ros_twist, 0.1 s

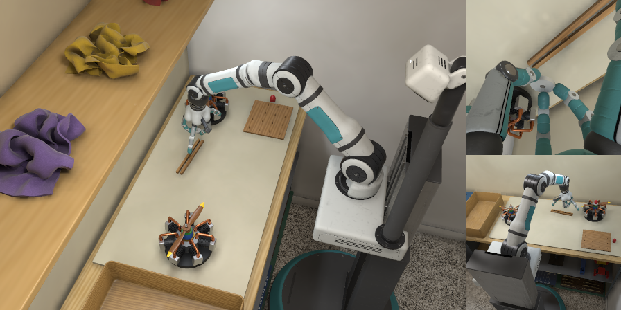R 699 -188 131, 12 -10 -99, 97 -22 14, 27, tips 0 -20 145, 108 -35 132, 13 19 146, -13 18 145, -110 -36 130. Base. Camera 173 1082 1487, 19 -64 -74, -96 -28 0

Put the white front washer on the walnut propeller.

twist: {linear: {x: -0.060, y: 0.244, z: 0.202}, angular: {x: -0.02, y: 0.01, z: -0.31}}
gripper: {position: 0.013}
thumb: {thumb_x: 0.000, thumb_y: 0.000, thumb_z: 0.000}
index: {index_x: 0.000, index_y: 0.000, index_z: 0.000}
middle: {middle_x: 0.000, middle_y: 0.000, middle_z: 0.000}
ring: {ring_x: 0.000, ring_y: 0.000, ring_z: 0.000}
little: {little_x: 0.000, little_y: 0.000, little_z: 0.000}
cmd_vel: {linear: {x: 0.000, y: 0.000}, angular: {z: 0.00}}
